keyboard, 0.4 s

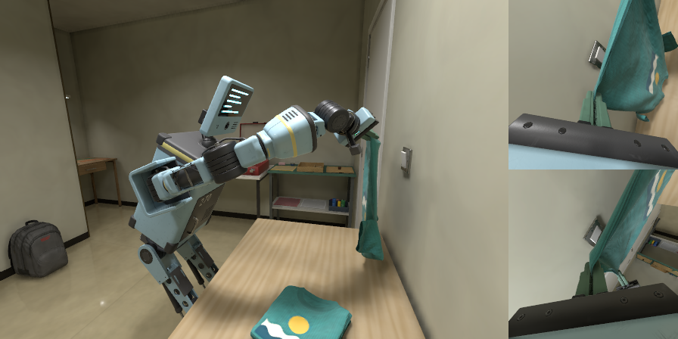R 374 60 759, 81 32 50, -56 69 47, 3. L 475 68 1044, 56 45 -70, -56 83 8, 3. Base. Camera 1346, 0 20 98, 100 2 0

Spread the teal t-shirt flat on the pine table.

R> a6 f30 w2 e1 l2 x2 L> a6 f30 w2 k1 l2 x3
